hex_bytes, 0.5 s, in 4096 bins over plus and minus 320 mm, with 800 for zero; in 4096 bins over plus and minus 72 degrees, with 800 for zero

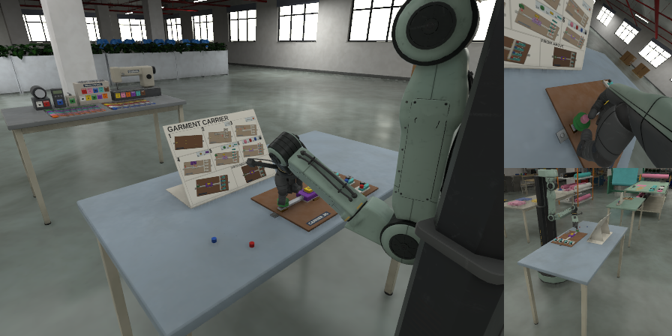R 107 479 851, 1 100 5, 32 -5 95, 12, tips 22 35 129, 23 80 131, 8 52 89, -13 48 79. Base. Camera 1387, 0 40 92, 100 0 0

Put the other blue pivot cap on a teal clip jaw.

8CF7047D9805806753E748027F08038007F2805800800807800800809800800800
